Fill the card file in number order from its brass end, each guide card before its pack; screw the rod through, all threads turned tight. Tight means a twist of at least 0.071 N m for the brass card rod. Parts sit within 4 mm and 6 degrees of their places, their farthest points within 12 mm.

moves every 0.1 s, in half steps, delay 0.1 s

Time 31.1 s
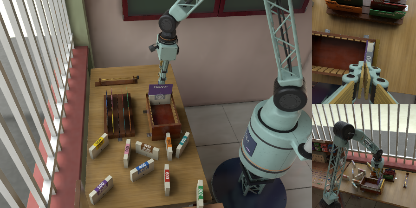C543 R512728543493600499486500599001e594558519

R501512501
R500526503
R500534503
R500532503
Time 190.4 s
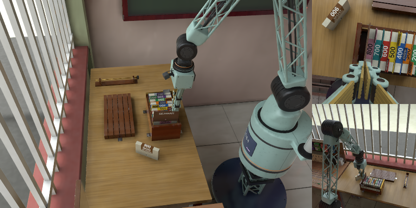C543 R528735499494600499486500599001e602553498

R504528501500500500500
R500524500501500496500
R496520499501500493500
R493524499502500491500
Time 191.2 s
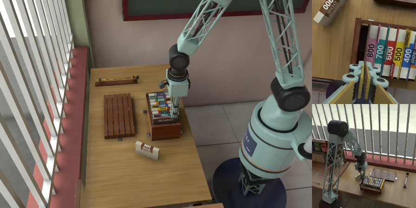C543 R527747499500600500486500599001e587560498

R500514500
R500504500
hold
hold
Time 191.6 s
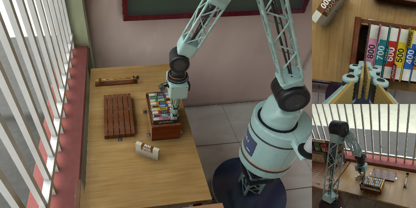C543 R527749499500600500486500599001e584561498

R500500500500500500540
R500498500500500500540
R500496500500500500540
R500494500500500500540
R500484500500500500540
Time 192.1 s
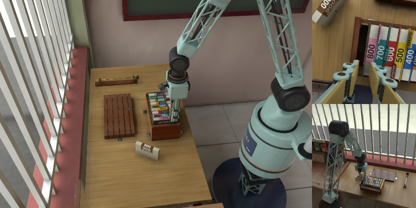C543 R527749499500600500486500599033e584561498

R499468499500500500540
R492448490500498500540
R481442480500492500540
R463464461500476500540
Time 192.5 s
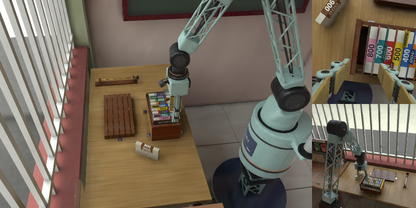C543 R526742498500600500486500599076e590558498

R448498445499458499540
R440524438500448497532
R443536441500444500500
R445542442499444501500
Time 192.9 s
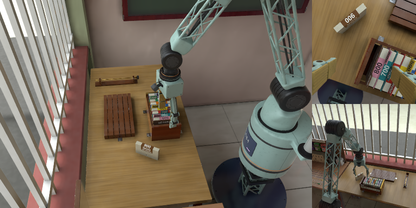C543 R516739488501600501459500591134e586560492

R446544443497444503500
R446546443497444503500
R448548445497446503500
R452550449496450502500
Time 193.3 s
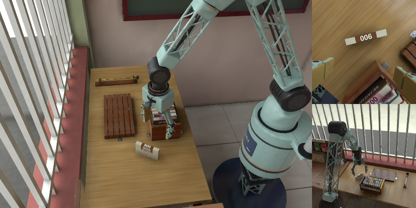C543 R505748475501600501425500566137e572568485

R459550455497456503500
R473544470497472503500
R485534484497488503500
R496520496
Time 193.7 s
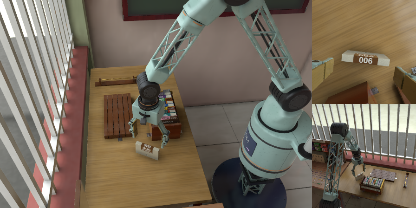C543 R496758466502600501408501540137e561577478

hold
hold
R500500500
R500502500
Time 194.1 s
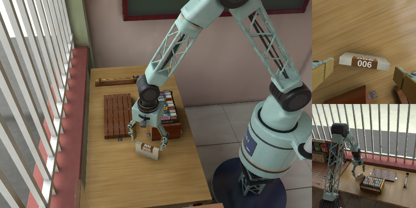C543 R495761466500600500408500539137e559578478

R500508500
R500516500
R499518499
R499514499
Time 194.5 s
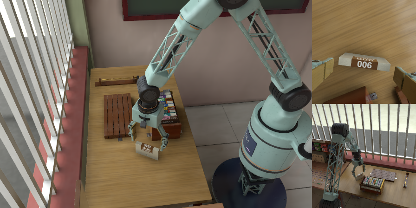C543 R495763466500600500408500539137e558579478

R500508500
hold
R500500500
hold
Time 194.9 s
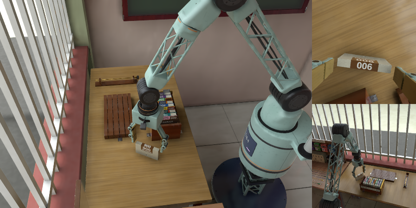C543 R495765466500600500408500539137e557580478

R500500500500500500480
hold
hold
hold
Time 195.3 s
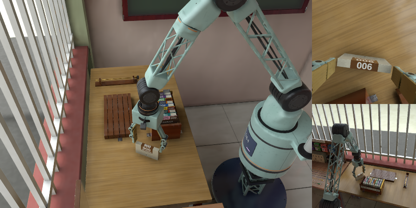C543 R495765465500600500408500539123e557580477

hold
hold
R500498500
R500480500
R501458501
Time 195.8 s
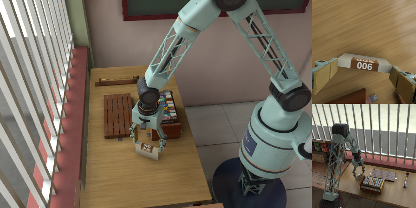C543 R495764466500600500408500539120e557580478

R504434504500506500500
R507422507500516500500
R509428508500534497500
R508446510500552497500
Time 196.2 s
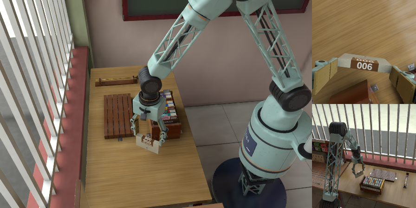C543 R497748467500600500414500551120e569571480

R506458511498560496500
R511458512500560497500
R511460512499560499500
R514464515499560499500
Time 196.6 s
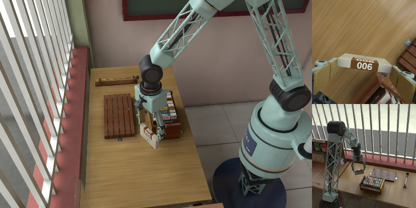C543 R498740469501600499442501581120e574567483

R514464518499558499500
R516464518499560499500
R519468520499560499500
R521470524499560499500
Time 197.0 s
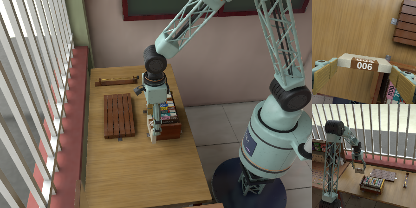C543 R502732473500600497485503599120e582563486

R523472526499560499500
R523472526499558499500
R523476526499558499500
R523476526499560499500
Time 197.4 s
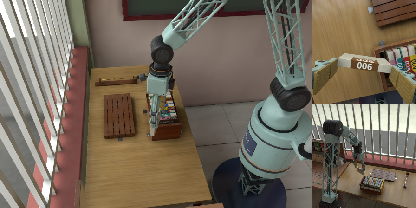C543 R507726478498600495530505595120e590558490

R524476527501560499500
R526476528501560499500
R526480528500560500500
R526486528500558500500
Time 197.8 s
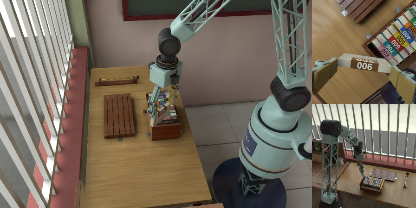C543 R512721484496600496570506571120e599554493

R528500528500558500500
R524514527500560500500
R519534520500558500500
R511548512501550501500
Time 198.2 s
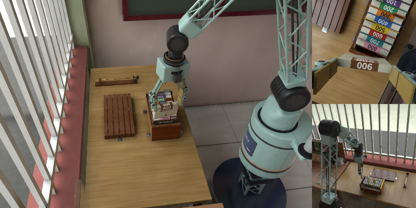C543 R518723491493600497596507527120e604552496

R505548507503530500500
R503538503
R501522499500502500500
hold
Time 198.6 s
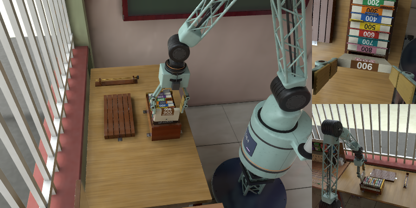C543 R519732492493600499599507514120e598554495

R501498501
hold
R500500500
hold
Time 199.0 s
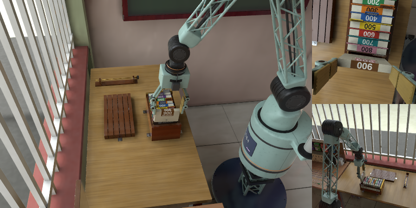C543 R519732492493600499599507514120e598555495

hold
R500498500
hold
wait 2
R500510503
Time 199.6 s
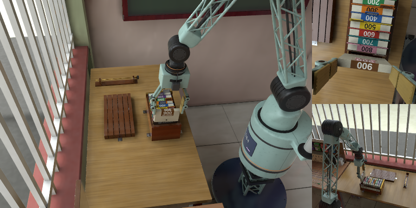C543 R519732492493600499599507514120e598555495

R499518507
R499524507501500501500
R500522503
R501524499
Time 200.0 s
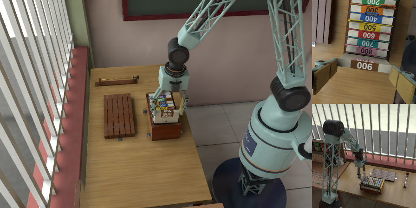C543 R519736493493600499599507514120e595556495

R503524500
R504524501
R504526501500500497500
R500526500500500494500
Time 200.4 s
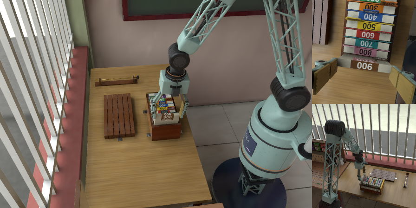C543 R519741493493600499599507514120e591558495

R496524499501500493500
R493524499502500491500
R493528499501500493500
R496532499
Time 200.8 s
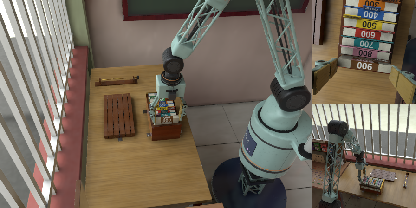C543 R518747492499600500599501514120e583562495

R500528500
R500520500
R500514500
hold
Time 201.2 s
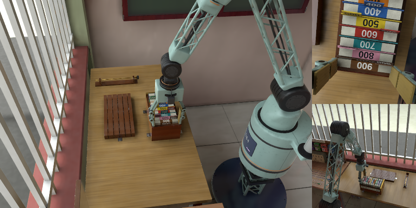C543 R518753492499600500599501514120e576565494

hold
hold
R500500500500500500511
hold
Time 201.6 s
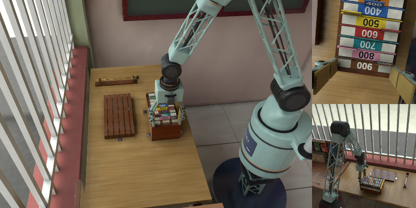C543 R518753492499600500599501514120e576565494

hold
hold
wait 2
R500498500
R500492500
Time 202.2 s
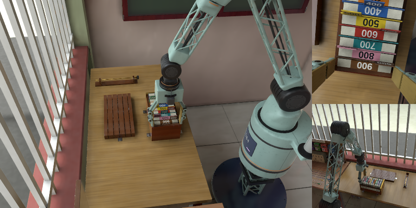C543 R518753492500600500599500514131e576566494

R500476500
R500450500
R500448500
R500472500
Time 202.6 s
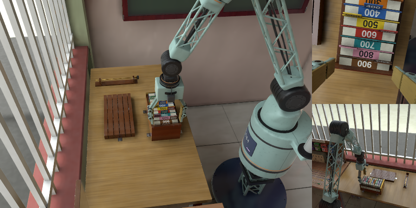C543 R518748492499600500599501514131e581563494

hold
hold
hold
hold
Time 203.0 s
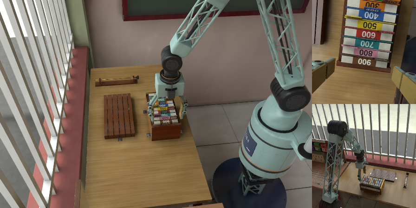C543 R518744492499600500599501514132e584561495

hold
R500502500
hold
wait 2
R493486510500500500460
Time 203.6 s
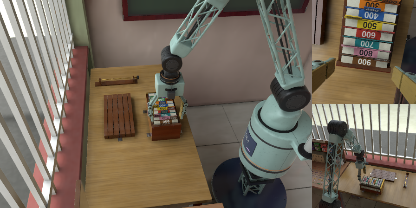C543 R518744492500600500599500514131e583561495

R487472523500502500460
R476470548497506497460
R461480567493512496460
R452492580484520494460
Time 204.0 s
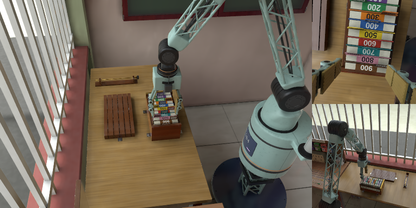C543 R512739502501600497600499509090e584561501

R452498583480528493460
R449504586477534495460
R449508586476536497460
R448508593475538501474
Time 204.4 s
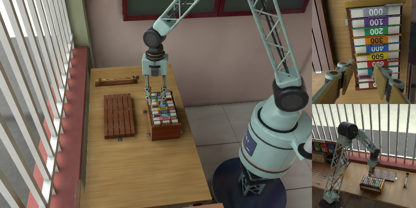C543 R503739518503598481599495489039e577566514

R443510596472540504500
R443508599472542507500
R440510599474542511500
R441508598475542515500
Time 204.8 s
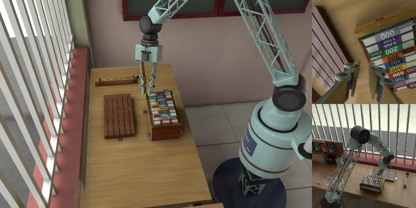C543 R491740539493592461592490462021e570575535

R443508599477544517500
R441510601480544519500
R440508599483544522500
R441508598486546522500
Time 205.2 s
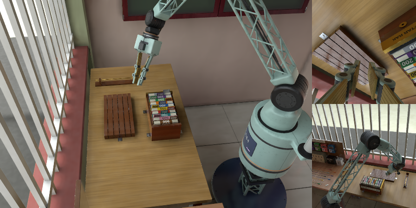C543 R478742561470582451577491437021e568583556

R441508601489548525500
R441510601491548525500
R443508599494548524500
R444516592497548524500
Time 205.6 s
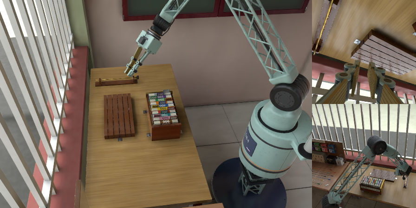C543 R463744585440569460550494413020e570592572

R448526588501546523500
R457542574502542518500
R466556558502538515500
R478566539505530512500
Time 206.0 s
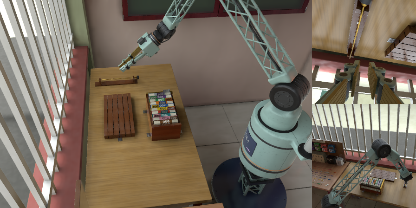C543 R454750601424561477526497404021e567598577

R487572523505520507500
R495564509
R499552499
R501532496501502501500
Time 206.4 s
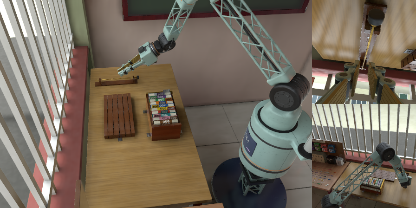C543 R452764606419558487515499401020e560608583

R500514497
R500502497501502499500
hold
hold
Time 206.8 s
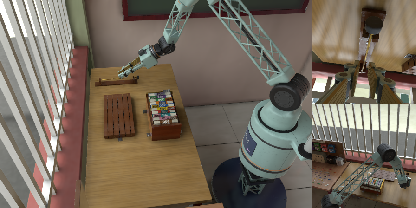C543 R452767606419557488514500401021e558611584

R501508501
R500516500
R500524500
R501528499
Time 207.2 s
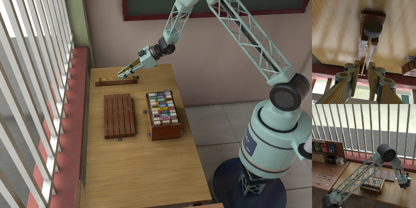C543 R452769606419558488514500401020e557612584

R500526500
R500524500
R500514500
R500506500
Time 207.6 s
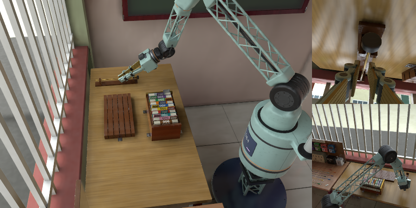C543 R452775606419558488514500401021e555617586

hold
hold
R500500500500500500479
hold
hold
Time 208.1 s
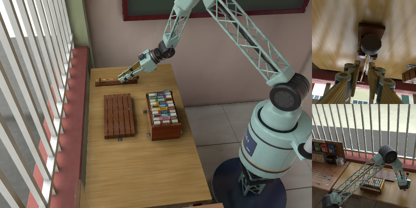C543 R452775606419558489514500401015e555617586

hold
hold
hold
hold
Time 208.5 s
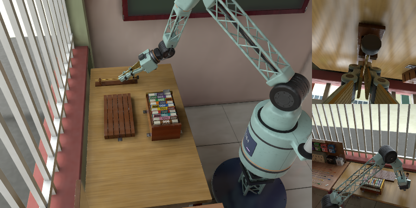C543 R452775606419558489514500401003e555617586

hold
R500496500
R500482500
R503466500500498500500
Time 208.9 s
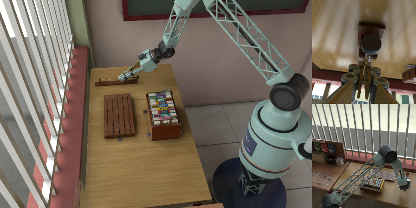C543 R452774606419558489514500401003e555617586

R516458501500486500500
R528458501500472500500
R537472501499462501500
R540484501497456500500
